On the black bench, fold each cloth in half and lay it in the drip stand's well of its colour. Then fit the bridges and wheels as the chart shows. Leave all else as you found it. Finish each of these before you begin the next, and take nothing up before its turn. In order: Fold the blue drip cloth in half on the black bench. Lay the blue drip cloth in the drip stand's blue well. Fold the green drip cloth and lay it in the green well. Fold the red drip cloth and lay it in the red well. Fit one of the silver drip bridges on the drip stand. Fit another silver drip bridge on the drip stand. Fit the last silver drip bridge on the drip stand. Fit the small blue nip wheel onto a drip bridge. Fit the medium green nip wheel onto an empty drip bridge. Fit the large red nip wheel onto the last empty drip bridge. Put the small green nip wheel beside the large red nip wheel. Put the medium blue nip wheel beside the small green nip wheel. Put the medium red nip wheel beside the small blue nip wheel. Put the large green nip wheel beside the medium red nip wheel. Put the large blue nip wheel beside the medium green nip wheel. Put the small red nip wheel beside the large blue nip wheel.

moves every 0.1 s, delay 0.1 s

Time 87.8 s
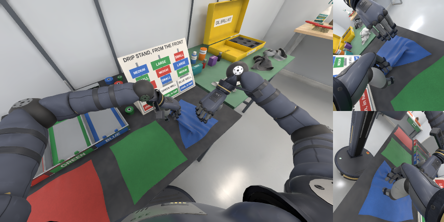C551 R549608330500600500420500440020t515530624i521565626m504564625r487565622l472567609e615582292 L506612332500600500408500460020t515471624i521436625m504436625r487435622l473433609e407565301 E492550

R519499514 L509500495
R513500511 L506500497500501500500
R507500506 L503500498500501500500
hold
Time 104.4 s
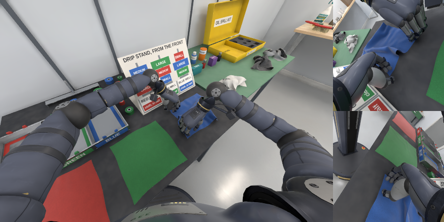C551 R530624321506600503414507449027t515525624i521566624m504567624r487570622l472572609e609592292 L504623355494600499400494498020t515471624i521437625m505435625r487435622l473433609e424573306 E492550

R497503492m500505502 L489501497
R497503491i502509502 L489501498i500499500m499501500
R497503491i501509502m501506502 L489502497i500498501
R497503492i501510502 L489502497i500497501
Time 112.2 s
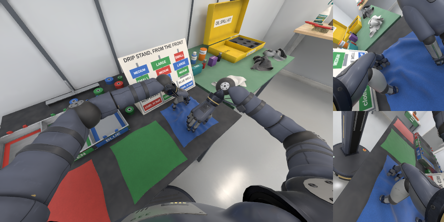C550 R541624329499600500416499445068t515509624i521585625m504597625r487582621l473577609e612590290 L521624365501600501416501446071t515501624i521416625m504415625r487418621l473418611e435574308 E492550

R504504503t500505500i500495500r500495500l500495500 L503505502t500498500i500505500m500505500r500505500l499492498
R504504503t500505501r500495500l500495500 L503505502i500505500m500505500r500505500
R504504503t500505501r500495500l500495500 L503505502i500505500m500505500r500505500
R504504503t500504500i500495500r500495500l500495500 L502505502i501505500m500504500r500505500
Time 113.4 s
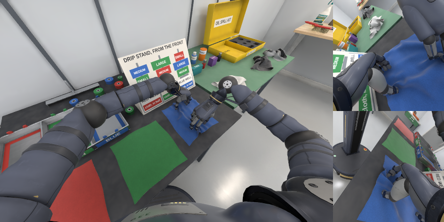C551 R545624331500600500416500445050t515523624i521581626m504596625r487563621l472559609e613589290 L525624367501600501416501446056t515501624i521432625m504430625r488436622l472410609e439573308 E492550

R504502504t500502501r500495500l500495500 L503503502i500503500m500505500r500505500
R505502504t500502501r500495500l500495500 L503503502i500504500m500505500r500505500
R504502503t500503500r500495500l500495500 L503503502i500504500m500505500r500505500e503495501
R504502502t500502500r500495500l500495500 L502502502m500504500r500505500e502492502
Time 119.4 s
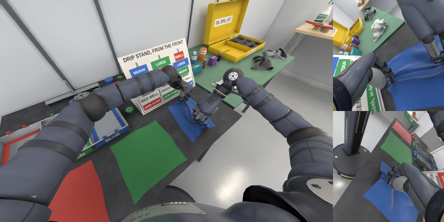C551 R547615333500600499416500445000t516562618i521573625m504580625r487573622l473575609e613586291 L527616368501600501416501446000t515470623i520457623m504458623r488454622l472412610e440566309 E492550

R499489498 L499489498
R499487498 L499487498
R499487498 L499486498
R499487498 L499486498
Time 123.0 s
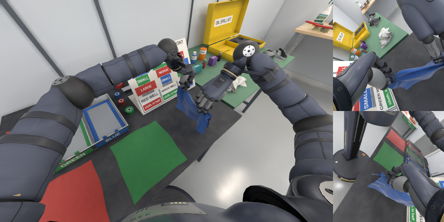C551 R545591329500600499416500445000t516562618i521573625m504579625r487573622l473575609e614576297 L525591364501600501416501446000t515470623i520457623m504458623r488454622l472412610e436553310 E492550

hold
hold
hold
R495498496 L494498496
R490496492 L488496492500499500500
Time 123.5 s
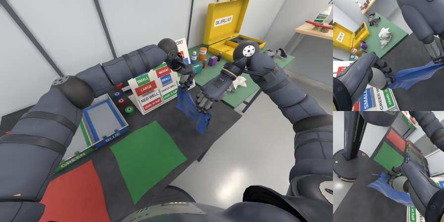C551 R545591329500600499416500445000t516562618i521573625m504579625r487573622l473575609e613576297 L525591364501600501416501446000t515470623i520457623m504458623r488454622l472412610e435553310 E492550

R484493488500499500500 L481493488
R479492485 L477492484
R477492484 L475492483
R478492485 L475492484499499500500e471495493
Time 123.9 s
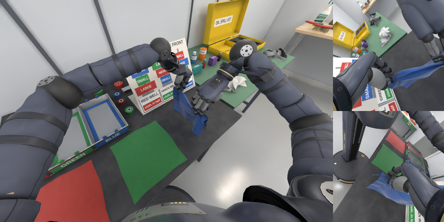C551 R537588324500600500417500445000t516562618i521573625m504579625r487573622l473575609e611576300 L516588358501600501416501445000t515470623i520457623m504458623r488454622l472412610e424553308 E492550

R479493485500499500500 L475492484
R479493486 L476493484
R478493486 L476494485500499501500
R478494486500499500500 L475494485
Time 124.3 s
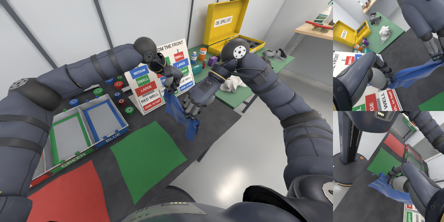C551 R528585317500600500417500444000t516562618i521573625m504579625r487573622l473575609e605576304 L505586351501600501417501444000t515470623i520457623m504458623r488454622l472412610e412552304 E492550

R478495486 L476494485
R478495487 L476494485499499500500
R479496487 L476496485e477497487
R479497487500499500500 L476497486e477496486
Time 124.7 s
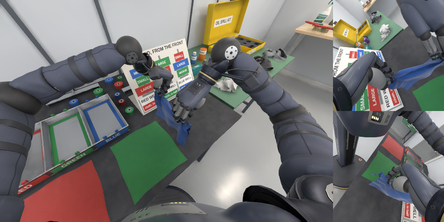C551 R518583312500600500418500443000t516562618i521573625m504579625r487573622l473575609e598577310 L495583345500600500418500443000t515470623i520457623m504458623r488454622l472412610e401551299 E492550

R479497488 L476497486
R478497488 L475497486499499500500
R475498489500499500500 L473498488
R473498491 L471498490500499500500
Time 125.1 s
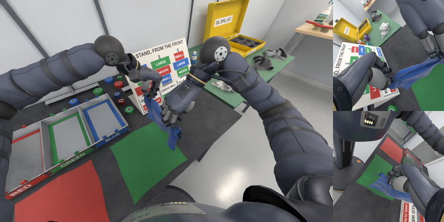C551 R509581306501600500418500442000t516562618i521573625m504579625r487573622l473575609e590576315 L484581339500600500419500442000t515470623i520457623m504458623r488454622l472412610e391550292 E492550

R471498494500499500500 L468499492500499500500
R469499496500498501500 L466499493
R469499498 L466498496500499500500
R469499500 L466498498500498500500
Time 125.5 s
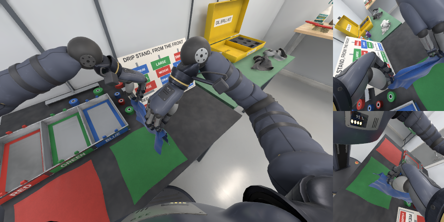C551 R497581304501600500419500441000t516562618i521573625m504579625r487573622l473575609e580575319 L471581336500600500419500441000t515470623i520457623m504458623r488454622l472412610e383551285 E492550

R470499502500499500500 L467499500e483499480
R471499504 L469499502499499501500e486499483
R474499507501499500500 L473499505e490500487
R478500509 L476500508500499500500e492501489
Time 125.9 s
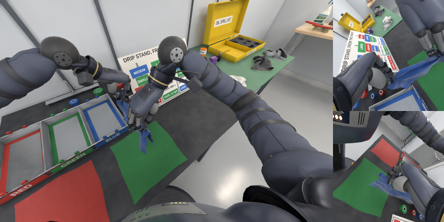C551 R482580305501600500420500439000t516562618i521573625m504579625r487573622l473575609e565573323 L456580336500600500421500439000t515470623i520457623m504458623r488454622l472412610e375552274 E492550

R481499511500499501500 L480500511
R483500512 L483500512
R484500515 L484500515
R484500517 L484500516
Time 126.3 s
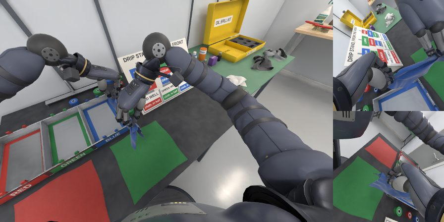C551 R474580310500600500421500438000t516562618i521573625m504579625r487573622l473575609e558571324 L447580341500600500421500439000t515470623i520457623m504458623r488454622l472412610e374553272 E492550

R483500518 L483500518
R483500519 L482500519
R482500521e483489502 L483500521
R482501522 L483500522
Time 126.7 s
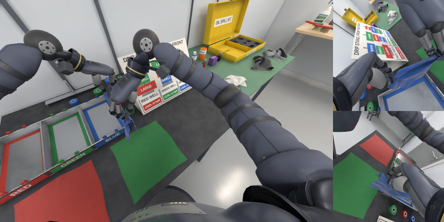C551 R467580318501600500421500439000t516562618i521573625m504579625r487573622l473575609e551568325 L439580349500600500421500439000t515470623i520457623m504458623r488454622l472412610e375553274 E492550

R482501524 L481501524
R481501525 L481501525
R481500526 L481501527
R481500527 L481501527e510496513
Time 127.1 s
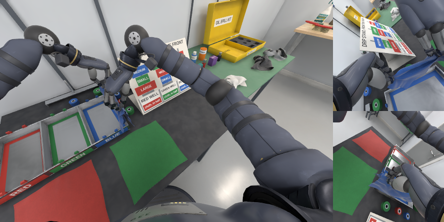C551 R458581329500600499421500438000t516562618i521573625m504579625r487573622l473575609e541564324 L431580360500600500421500439000t515470623i520457623m504458623r488454622l472412610e379554279 E492550

R483501526e478483498 L483501526500499501500
R486501523e483480498 L486500523
R489501517e486483498 L490500517
R493500512e490488498 L493500512
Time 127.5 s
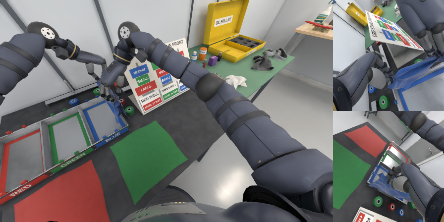C551 R451582340500600499421500439000t516562618i521573625m504579625r487573622l473575609e533557323 L424581370500600499422500438000t515470623i520457623m504458623r488454622l472412610e384552285 E492550

R497500506e494492500 L496500506
Re499498500
hold
hold
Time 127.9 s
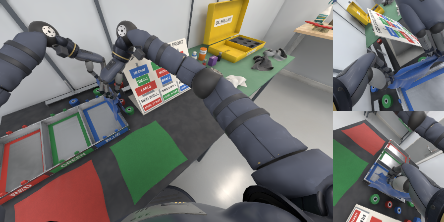C551 R450582342500600500421500438000t516562618i521573625m504579625r487573622l473575609e532556323 L422582373500600500422500438000t515470623i520457623m504458623r488454622l472412610e385552286 E492550

R500500500
hold
hold
hold
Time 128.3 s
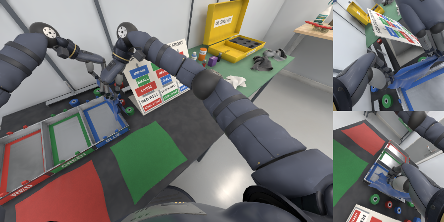C551 R450583342500600500421500439000t516562618i521573625m504579625r487573622l473575609e532556323 L422582373500600500422500438000t515470623i520457623m504458623r488454622l472412610e385552286 E492550

hold
hold
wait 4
R500504500 L500504500
R500508500e502501501 L500508500
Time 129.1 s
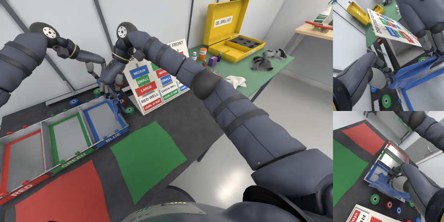C551 R450583342500600500421500439000t516562618i521573625m504579625r487573622l473575609e532556323 L422582373500600500422500438000t515470623i520457623m504458623r488454622l472412610e384553286 E492550

R500513499e505500502 L500513500
R500516499e504498503 L499516499
R499517499e504498502 L499517499
R499516499500500500500e503500501 L498516498
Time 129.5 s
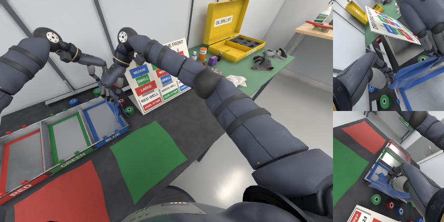C551 R449588342500600500421500439000t516562618i521573625m504579625r487573622l473575609e534555323 L422587372500600500422500438000t515470623i520457623m504458623r488454622l472412610e384555285 E492550

R498515498e501499501 L498515498
R498515497e502497501 L498514498
R498513498e500498501 L498513498
R498511498 L497511498
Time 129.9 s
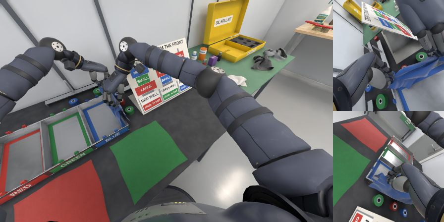C551 R448594341501600500421500438000t516562618i521573625m504579625r487573622l473575609e534554323 L421594372500600500422500438000t515470623i520457623m504458623r488454622l472412610e383558283 E492550

R497510497e499501500 L497511497
R496509496e498499500 L496509496
R494508495e495498500 L494508495
R492507493e494500499 L492507493
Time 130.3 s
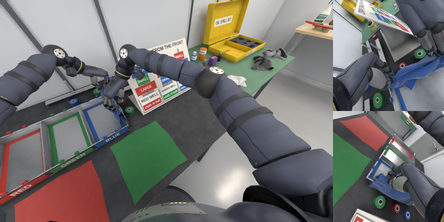C551 R447599340501600500421500439000t516562618i521573625m504579625r487573622l473575609e534555323 L419599370500600500422499438000t515470623i520457623m504458623r488454622l472412610e381560281 E492550

R490506492e494501498 L490506492
R488506491e493501497 L489505491
R488506490 L488505490
R488505490 L488506490
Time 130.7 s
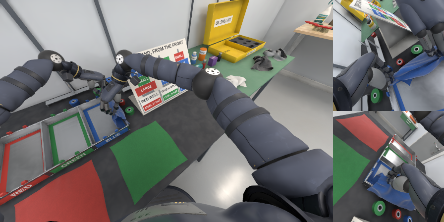C551 R442602336500600500421500439000t516562618i521573625m504579625r487573622l473575609e530556322 L415602367500600500422500438000t515470623i520457623m504458623r488454622l472412610e378562277 E492550

R489507491 L488507491
R490508492 L490507492
R491508492 L491508492
R492509493 L491509493
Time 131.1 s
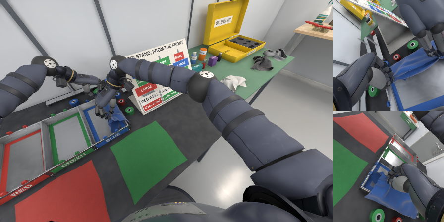C551 R437605332501600500421500439000t516562618i521573625m504579625r487573622l473575609e527557321 L410605363500600500422500438000t515470623i520457623m504458623r488454622l472412610e375563273 E492550

R492510493 L491509493
R492510493 L492510493
R492510494 L492511493
R492510494 L492510494
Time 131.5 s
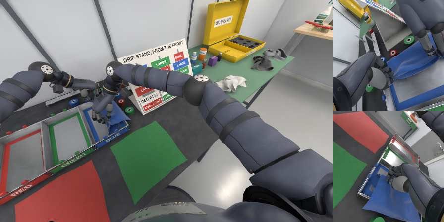C551 R434610330501600500421500439000t516562618i521573625m504579625r487573622l473575609e524560320 L406610360500600500422500438000t515470623i520457623m504458623r488454622l472412610e373565269 E492550

R492510493 L492510494
R492511493 L492510493
R492511493 L492511493
R492510493 L492511493
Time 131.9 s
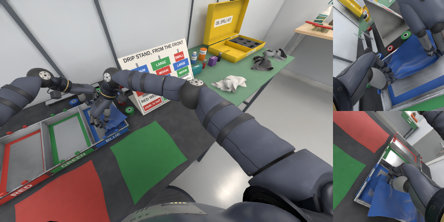C551 R430615327501600500421500439000t516562618i521573625m504579625r487573622l473575609e520563318 L403614357500600500422500438000t515470623i520457623m504458623r488454622l472412610e372566266 E492550

R492510494 L492510494
R492511494 L492510494
R493510494 L493510494
R494508495 L494508495
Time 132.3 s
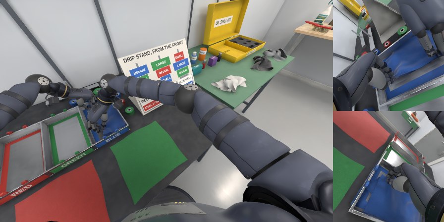C551 R427619324501600500421500439000t516562618i521573625m504579625r487573622l473575609e517565316 L399619354500600500422500438000t515470623i520457623m504458623r488454622l472412610e371568263 E492550

R496505496 L496506496
R497504498 L497504498
L499502499
hold
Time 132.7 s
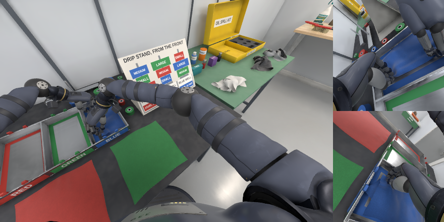C551 R425622323501600500421500439000t516562618i521573625m504579625r487573622l473575609e515566315 L397621353500600500422500438000t515470623i520457623m504458623r488454622l472412610e370568262 E492550

hold
R501494500 L501494500
R502487500 L501488500
R503479501 L502481502
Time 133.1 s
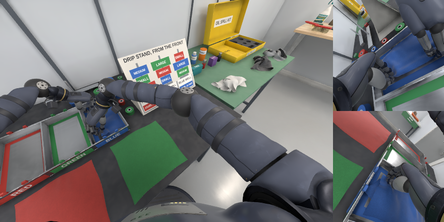C551 R425620323500600500421500439000t516562618i521573625m504579625r487573622l473575609e516565315 L397620353500600500422500438000t515470623i520457623m504458623r488454622l472412610e370568262 E492550

R504475503 L504476503
R505473504 L506474504
R506474504500499500500 L507475504
R507475505 L507476505500500499500
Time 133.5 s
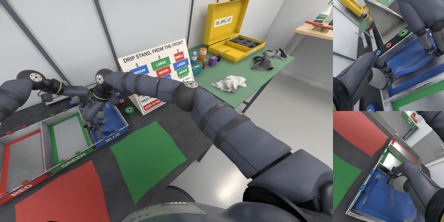C551 R427609324500600500421500438000t516562618i521573625m504579625r487573622l473575609e518560317 L399610354500600500422500438000t515470623i520457623m504458623r488454622l472412610e370565264 E492550

R508476506e507484505 L507477506501500499500e501490505
R509476506501500499500 L509476507502500498500
R510475507 L510475507502500498500
R511474509501500499500 L512475509502500497500
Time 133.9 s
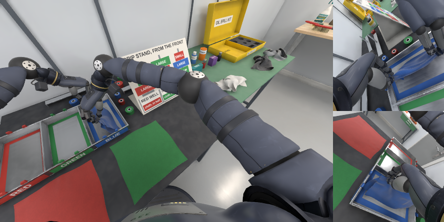C551 R430598326501600501422501438000t516562618i521573625m504579625r487573622l473575609e521552319 L403598357502600502422503438000t515470623i520457623m504458623r488454622l472412610e371560267 E492550

R513476511501500498500 L513476510502500497500
R514479511501500498500 L514478511502500497500
R516482512 L515481511502500497500
R516485512501500498500 L516485512503500497500
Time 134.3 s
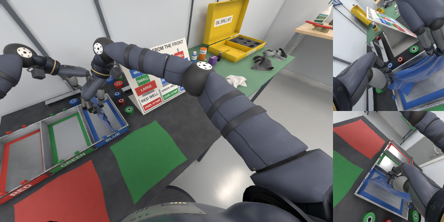C551 R436588331503600503422504438000t516562618i521573625m504579625r487573622l473575609e525547320 L408589362506600505422508438000t515470623i520457623m504458623r488454622l472412610e374558272 E492550

R516488512502500498500 L516489513503500497500
R517492513502500498500e511490503 L517492513503500496500
R519494514502500497500 L518493514504500495500
R520494516502500497500 L520495515504500495500
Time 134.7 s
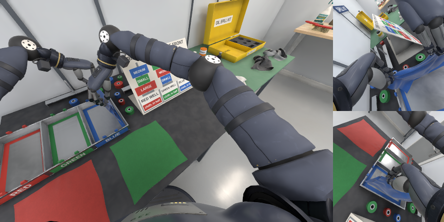C551 R444584337506600505422508438000t516562618i521573625m504579625r487573622l473575609e529544322 L416584368512599509422515439000t515470623i520457623m504458623r488454622l472412610e377559276 E492550

R520495516502500497500 L520496515504500495500
R520496516 L519497515504500495500
R518498514501500498500 L517498514504500496500
R513499510501500498500 L513499510503500497500e505499507
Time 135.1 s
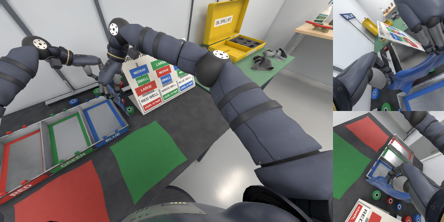C551 R452582344509599507422512438000t516562618i521573625m504579625r487573622l473575609e533543323 L425582375519597515424524440000t515470623i520457623m504458623r488454622l472412610e381561281 E492550

R509499506 L509499507502500498500
R504499503501500499500 L504499503
hold
R500500500
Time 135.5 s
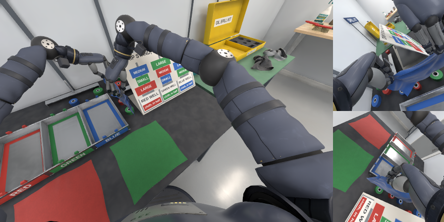C551 R456581347511599509422514438000t516562618i521573625m504579625r487573622l473575609e534542323 L428582377521596517424527441000t515470623i520457623m504458623r488454622l472412610e382560282 E492550

hold
hold
hold
hold
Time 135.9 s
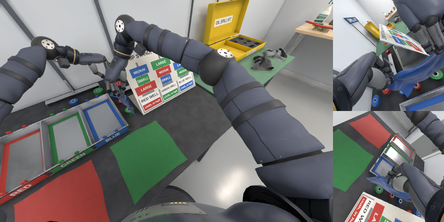C551 R456581347511599509422514439000t516562618i521573625m504579625r487573622l473575609e534542323 L428582377521596517424527441000t515470623i520457623m504458623r488454622l472412610e382560282 E492550

hold
hold
hold
hold
